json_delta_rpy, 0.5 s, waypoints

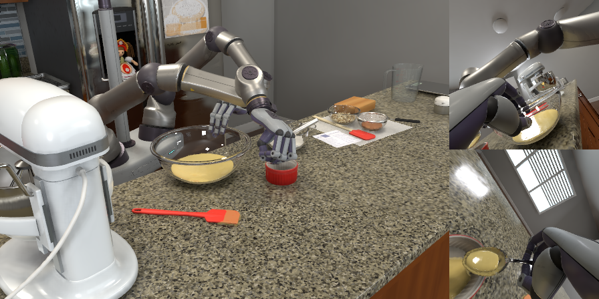R 763 -290 82, 4 -42 -91, 94 -30 18, 0, tips 17 42 113, 23 53 113, 5 31 98, -10 29 100. L 498 -138 86, -2 -77 -63, -15 63 -76, 4, tips 17 -43 137, 24 -67 138, 6 -59 138, -13 -67 134. Camera 1148 -1169 542, -47 79 -39, 87 50 -4

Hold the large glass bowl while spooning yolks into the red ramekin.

{"right": {"position": {"x": 2.2, "y": 7.2, "z": 33.1}, "rotation": {"roll": -16.9, "pitch": -5.0, "yaw": 4.6}, "thumb": {"thumb_x": 0.9, "thumb_y": 5.2, "thumb_z": -3.6}, "index": {"index_x": 0.2, "index_y": -1.7, "index_z": -1.5}, "middle": {"middle_x": 0.0, "middle_y": -0.3, "middle_z": 1.4}, "ring": {"ring_x": 0.0, "ring_y": -0.1, "ring_z": -0.5}}, "left": {"position": {"x": 0.1, "y": 0.9, "z": 0.0}, "rotation": {"roll": -0.3, "pitch": -0.1, "yaw": 0.1}, "grip": 0.00, "thumb": {"thumb_x": 0.1, "thumb_y": -8.6, "thumb_z": -3.1}, "index": {"index_x": -0.8, "index_y": 5.9, "index_z": -1.5}, "middle": {"middle_x": 0.0, "middle_y": 5.0, "middle_z": -3.0}, "ring": {"ring_x": 0.0, "ring_y": 0.4, "ring_z": 0.4}}}
